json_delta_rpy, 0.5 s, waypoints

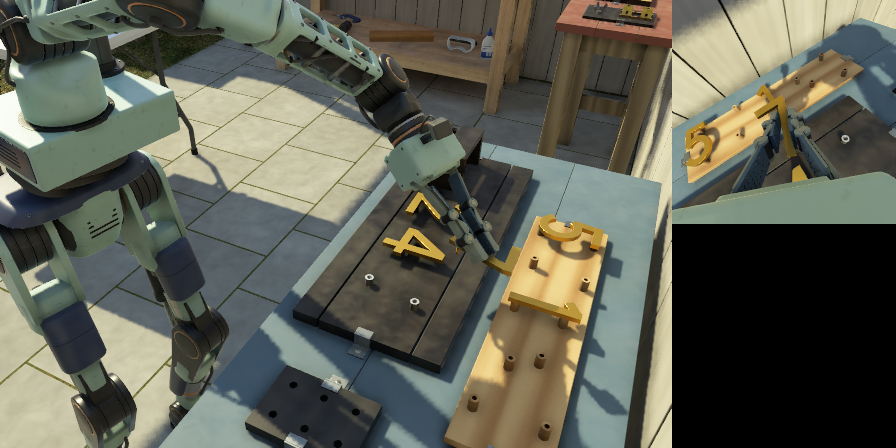R 676 236 92, 76 -12 -64, -16 -99 0, 13. Base. Camera 940 -419 633, -51 62 -60, 78 63 0

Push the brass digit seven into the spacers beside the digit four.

{"arm": {"position": {"x": -61.5, "y": -81.6, "z": -10.4}, "rotation": {"roll": -0.2, "pitch": 0.3, "yaw": -0.4}, "grip": 0.00}, "base": {"forward": -0.1, "left": 0.1, "turn_left": 0.0}}
